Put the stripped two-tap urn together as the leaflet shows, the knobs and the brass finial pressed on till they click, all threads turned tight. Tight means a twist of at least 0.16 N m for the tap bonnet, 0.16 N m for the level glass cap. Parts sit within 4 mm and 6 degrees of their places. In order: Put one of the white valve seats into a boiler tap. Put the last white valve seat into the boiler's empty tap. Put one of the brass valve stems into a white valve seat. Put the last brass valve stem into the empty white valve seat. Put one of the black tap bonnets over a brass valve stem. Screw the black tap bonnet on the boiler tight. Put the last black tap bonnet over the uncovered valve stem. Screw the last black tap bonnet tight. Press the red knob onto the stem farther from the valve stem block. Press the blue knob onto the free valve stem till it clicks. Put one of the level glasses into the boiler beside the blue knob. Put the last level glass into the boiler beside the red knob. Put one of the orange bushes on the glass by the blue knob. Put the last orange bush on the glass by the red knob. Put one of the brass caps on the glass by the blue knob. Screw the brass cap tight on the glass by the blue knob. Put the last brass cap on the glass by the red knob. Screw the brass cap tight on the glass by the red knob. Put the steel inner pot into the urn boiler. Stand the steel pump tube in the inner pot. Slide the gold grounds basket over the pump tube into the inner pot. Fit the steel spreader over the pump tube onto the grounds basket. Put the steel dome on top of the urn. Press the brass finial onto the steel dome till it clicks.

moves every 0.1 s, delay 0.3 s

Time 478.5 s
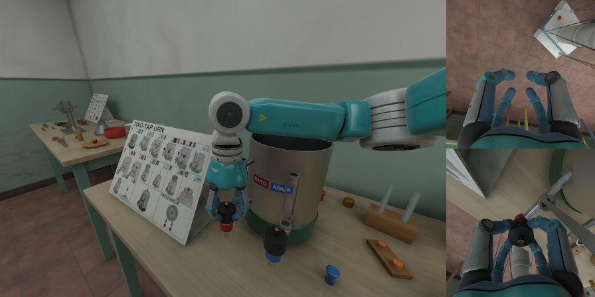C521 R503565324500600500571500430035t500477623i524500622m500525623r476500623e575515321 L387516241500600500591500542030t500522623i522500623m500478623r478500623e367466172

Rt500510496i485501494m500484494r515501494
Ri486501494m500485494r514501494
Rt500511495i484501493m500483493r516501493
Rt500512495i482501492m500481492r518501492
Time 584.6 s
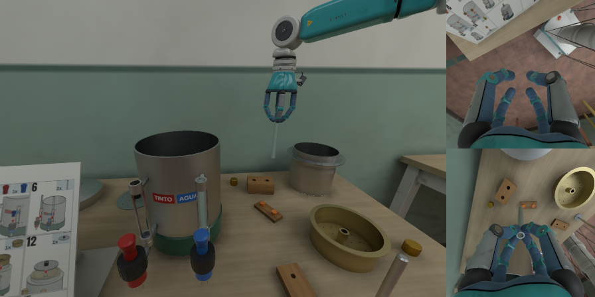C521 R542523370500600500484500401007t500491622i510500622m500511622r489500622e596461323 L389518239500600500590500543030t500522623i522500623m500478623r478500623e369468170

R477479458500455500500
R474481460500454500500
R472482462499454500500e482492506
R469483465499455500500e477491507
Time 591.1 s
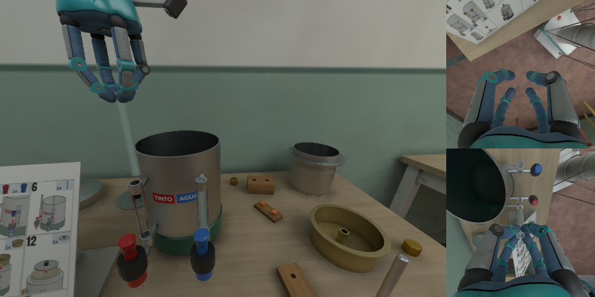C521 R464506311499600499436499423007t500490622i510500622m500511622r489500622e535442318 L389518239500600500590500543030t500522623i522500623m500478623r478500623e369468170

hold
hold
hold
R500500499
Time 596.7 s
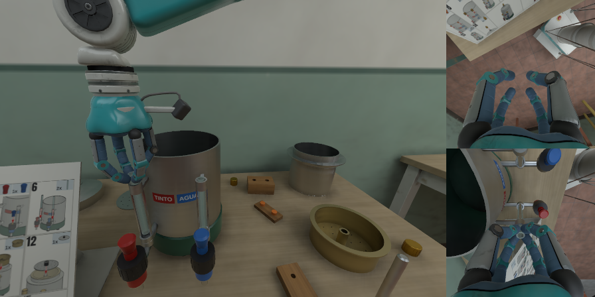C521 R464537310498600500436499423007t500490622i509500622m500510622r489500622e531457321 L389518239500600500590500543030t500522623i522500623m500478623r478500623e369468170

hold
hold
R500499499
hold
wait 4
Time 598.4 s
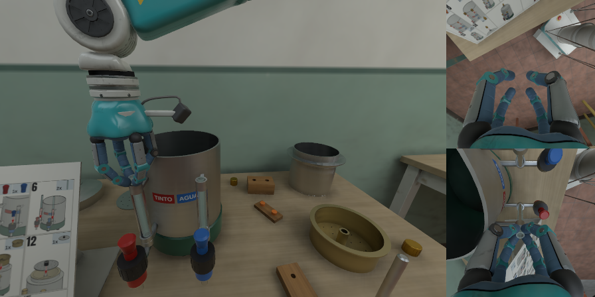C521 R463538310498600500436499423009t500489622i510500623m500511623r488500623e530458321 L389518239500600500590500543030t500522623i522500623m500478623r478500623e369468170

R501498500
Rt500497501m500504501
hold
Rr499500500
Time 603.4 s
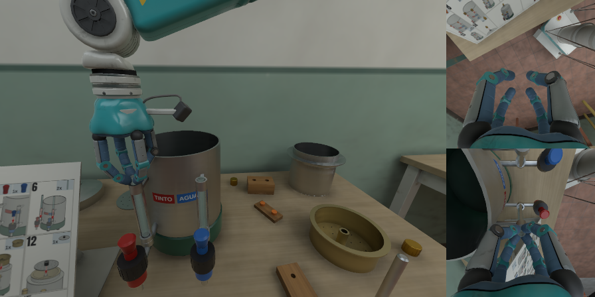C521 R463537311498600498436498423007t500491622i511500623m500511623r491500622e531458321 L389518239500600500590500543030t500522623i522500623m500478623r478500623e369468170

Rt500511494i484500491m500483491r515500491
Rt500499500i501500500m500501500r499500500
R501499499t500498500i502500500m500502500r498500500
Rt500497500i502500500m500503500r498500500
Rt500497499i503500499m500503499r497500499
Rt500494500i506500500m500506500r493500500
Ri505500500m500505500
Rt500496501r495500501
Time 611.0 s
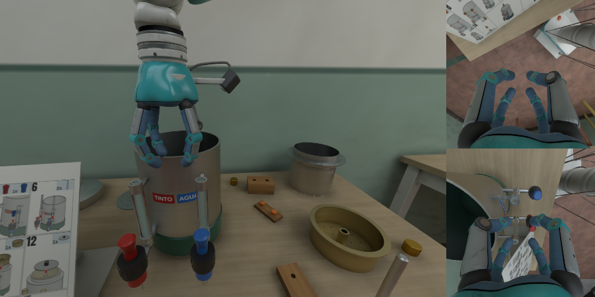C521 R484527309499600499440498420044t500471623i529500623m500529623r472500623e551448325 L389518239500600500590500543030t500522623i522500623m500478623r478500623e369468170

R538515517500493500500
R536519520500492500500e535510499
R534522523500492500500e531511498
R531525527501492500500e526512498
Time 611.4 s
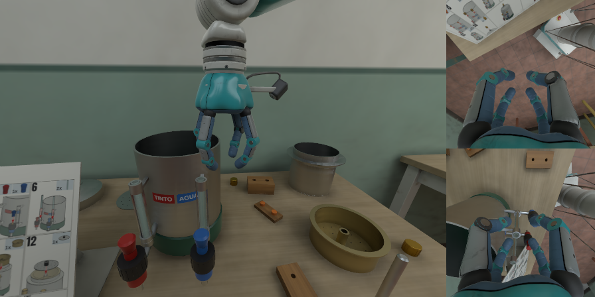C521 R503531313499600499446498416044t500471623i529500623m500529623r471500623e569450327 L389518239500600500590500543030t500522623i522500623m500478623r478500623e369468170

R529528530501491500500e521513498
R527533534501490500500
R525536538501490500500
R521538540501491500500
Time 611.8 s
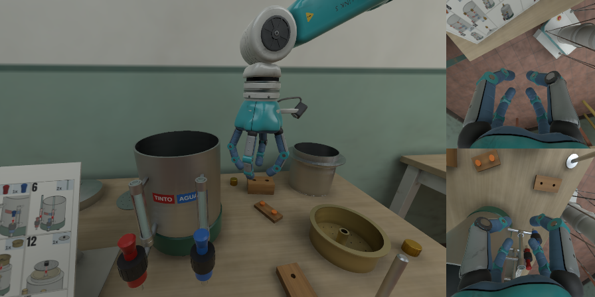C521 R518541324499600499457498410044t500471623i529500623m500529623r471500623e583455326 L389518239500600500590500543030t500522623i522500623m500478623r478500623e369468170

R518540541500493500500
R514540540500494500500
R510538538501495500500
R507533533501496500500
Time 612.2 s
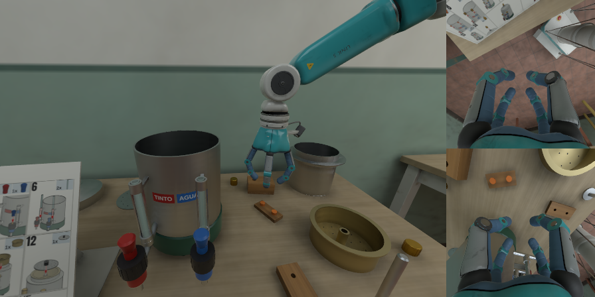C521 R530557340499600499471499404044t500471623i529500623m500529623r471500623e588463326 L389517239500600500590500543030t500522623i522500623m500478623r478500623e369468170

R504529527
R502524521501498501500
R501519515
R501513507
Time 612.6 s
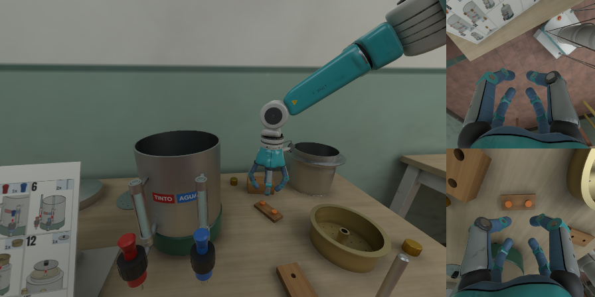C521 R535574357500600499479499402044t500471623i529500623m500529623r471500623e584476329 L389517239500600500590500543030t500522623i522500623m500478623r478500623e369468170

R500508502
R500503500
hold
hold
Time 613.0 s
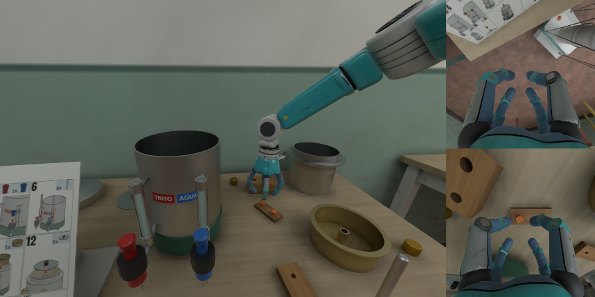C521 R535584364499600499480499402044t500471623i529500623m500529623r471500623e579484329 L389517239500600500590500543030t500522623i522500623m500478623r478500623e369468170

hold
hold
R500502500501500499500t500504500i495500500m500495500r505500500
R500506500
R500511500t500504500i495500500
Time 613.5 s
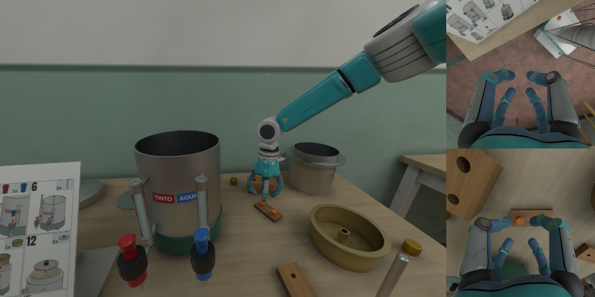C521 R535585364499600499480499402044t500471623i529500623m500529623r471500623e579485329 L389517239500600500590500543030t500522623i522500623m500478623r478500623e369468170

R500515501t500504500i495500500m500495500r505500500
R500515500t500504500i495500500m500495500r505500500
R500512500t500504500i495500500m500495500r505500500
R500509499t500504500i494500500m500495500r505500500
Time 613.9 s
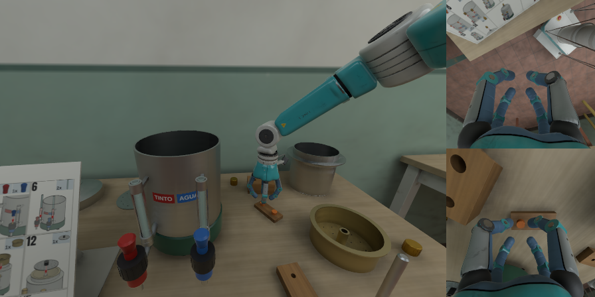C521 R535589365500600500480500402035t500475623i524500623m500524623r476500623e578487329 L389517239500600500590500543030t500522623i522500623m500478623r478500623e369468170

R501505500t500504500i494500500m500495500r505500500
R501501500t500504501i494500500m500495500r505500500
Rt500504501i494500500m500495500r505500500
Rt500505500i494500500m500495500r505500500
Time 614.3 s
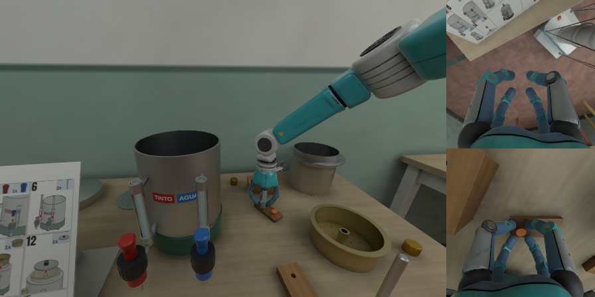C521 R535594365500600500480500402023t500481623i517500624m500518623r482500623e575493329 L389517239500600500590500543030t500522623i522500623m500478623r478500623e369468170

Rt500506500i494500500m500495500r505500500
Rt500506499i499500499m500499499r501500499
Rt500503498i493500496m500493497r507500497
Rt500509494i483500490m500483491r517500491
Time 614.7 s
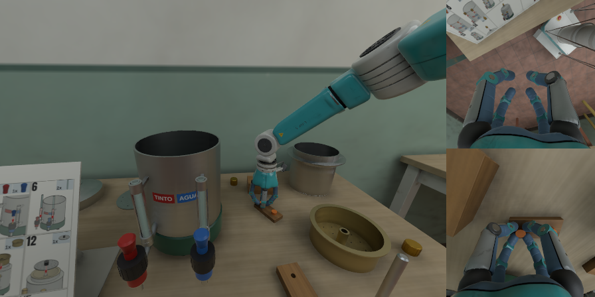C521 R535594365500600500480500402015t500486623i513500624m500514624r486500624e575493329 L389517239500600500590500543030t500522623i522500623m500478623r478500623e369468170

Rt500515490i474500484m500475484r525500484
Rt500517489i473500481m500474482r527500482
Ri474500482
Rt500516490
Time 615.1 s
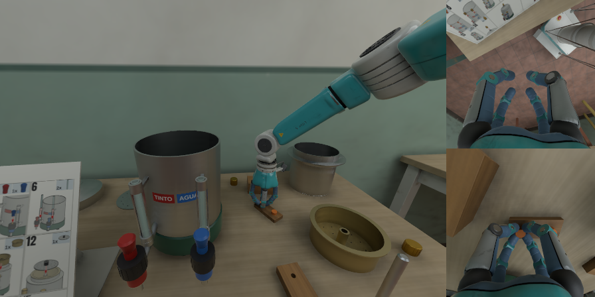C521 R535594365500600500480500402012t500488623i512500623m500513623r487500623e575493329 L389517239500600500590500543030t500522623i522500623m500478623r478500623e369468170

Rm500475483
R500498499
R500494499
R500489499
R500483497
R499477493e506479502
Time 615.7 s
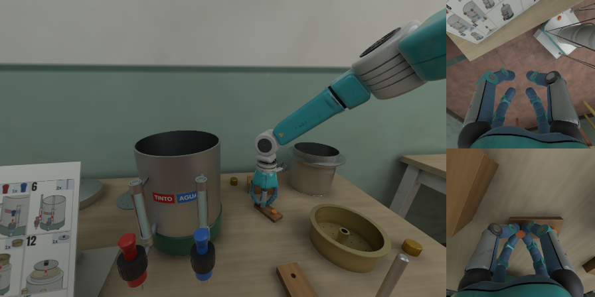C521 R535594365500600500480500402011t500488622i511500623m500512623r487500623e575493329 L389517239500600500590500543030t500522623i522500623m500478623r478500623e369468170

R497472485500501500500
R495467477500502500500
R492463469500503500500
R489458463500504500500
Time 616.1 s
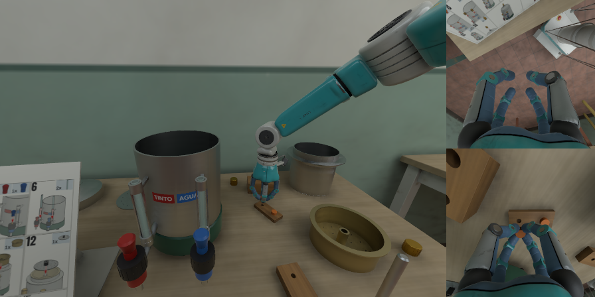C521 R535586362500600500480500402011t500488622i511500623m500512623r487500623e577487329 L389517239500600500590500543030t500522623i522500623m500478623r478500623e369468170

R486456461500505500500
R483456460499506499500
R481457461499507499500
R478458462499507500500
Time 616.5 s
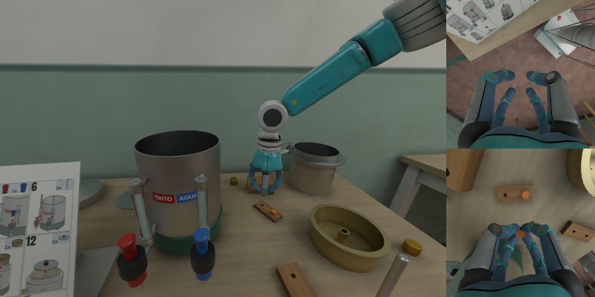C521 R530570348500600501475501403011t500488622i511500623m500512623r487500623e583473329 L389517239500600500590500543030t500522623i522500623m500478623r478500623e369468170

R476459464499507500500e488476498
R474461466499507500500
R471464469500506500500
R470466472500505500500
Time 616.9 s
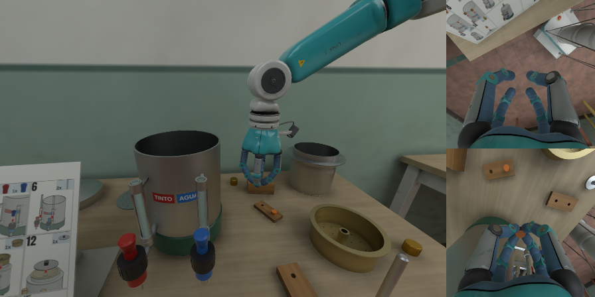C521 R521551332500600501465500406011t500488622i511500623m500512623r487500623e583462328 L389517239500600500590500543030t500522623i522500623m500478623r478500623e369468170

R468469476499504500500
R468474481499503500500
R469480486
R471486490500501500500
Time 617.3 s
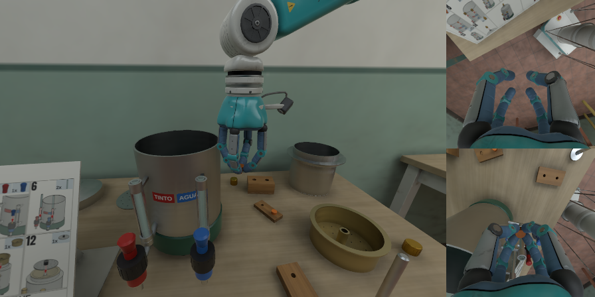C521 R508535321500600501458501409011t500488622i511500623m500512623r487500623e575451330 L390516241500600500590500544030t500522623i522500623m500478623r478500623e370466171

R477494495
R484500498500501500500
R492504499
R498505499
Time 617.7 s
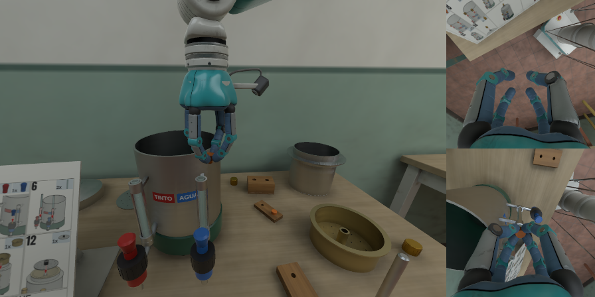C521 R495527315500600500455500411011t500488622i511500623m500512623r487500623e562448329 L390516241500600500590500544030t500522623i522500623m500478623r478500623e370466171

R501503500
hold
hold
R500499499
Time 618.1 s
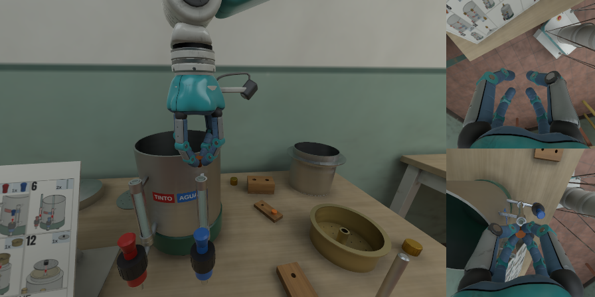C521 R492529315500600500454500411011t500488622i511500623m500512623r487500623e557449329 L390516241500600500590500544030t500522623i522500623m500478623r478500623e370466171

hold
hold
hold
R501501499
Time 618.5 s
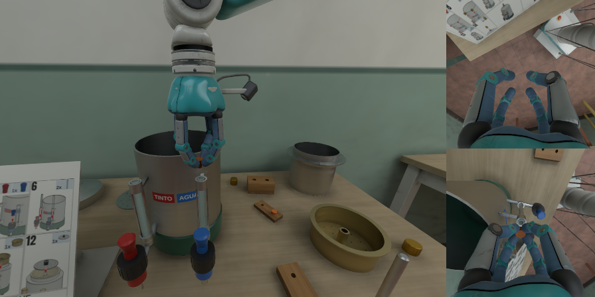C521 R492529315500600500455500411011t500488622i511500623m500512623r487500623e557449329 L390516241500600500590500544030t500522623i522500623m500478623r478500623e370466171

R501503499
R502504499
R502505499i474501483r526501482e498500500
R501505499t500515491i474501483r526501482
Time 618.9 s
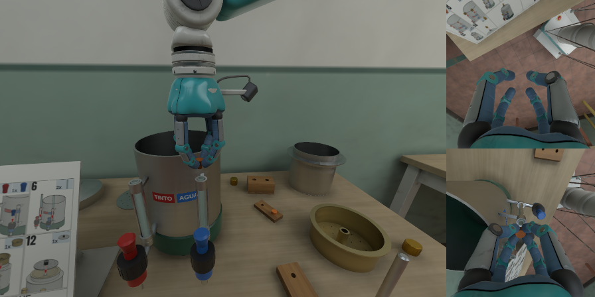C521 R492530315500600500455500411011t500488622i511500623m500512623r487500623e557449329 L390516241500600500590500544030t500522623i522500623m500478623r478500623e370466171

R500504499i474501483r526501482
R500503499i474501483r526501483
R501502499i474501483r526501483
R501502499i474501482r526501482
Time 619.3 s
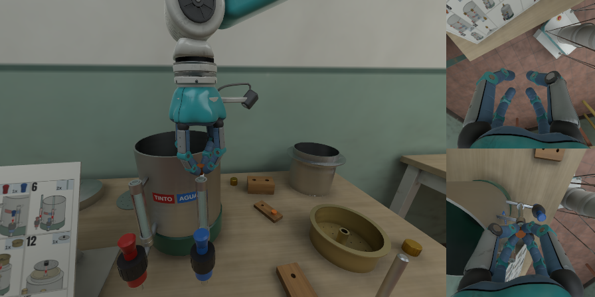C521 R491534313500600500454500411011t500488622i511500623m500512623r488500623e556451327 L389517239500600500590500543030t500522623i522500623m500478623r478500623e369468170

R500502499i474501482r526501482
R500502500i474501482r526501482
R501502500i474501483r526501483
R501502499i474501483r526501483
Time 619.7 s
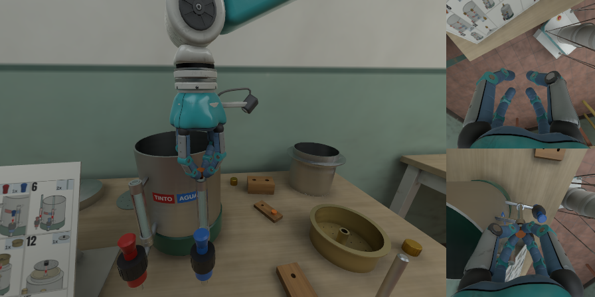C521 R491536313500600500454500411011t500488622i511500623m500512623r488500623e556452327 L389517239500600500590500543030t500522623i522500623m500478623r478500623e369468170

R500502499i474501482r526501482
R500502499i474502482r526501482
R501501500i474502482r526502482
R501499499i474502483r526502483
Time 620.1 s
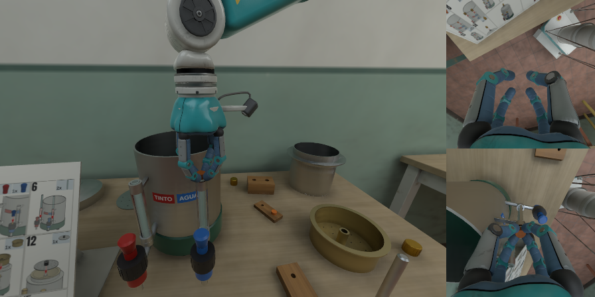C521 R491537313500600500454500411011t500488622i511500623m500512623r488500623e555453327 L389517239500600500590500543030t500522623i522500623m500478623r478500623e369468170

Ri474502483r526502483
Ri474502483r526502483
Ri474502483r526502483
Ri474502483r526502483
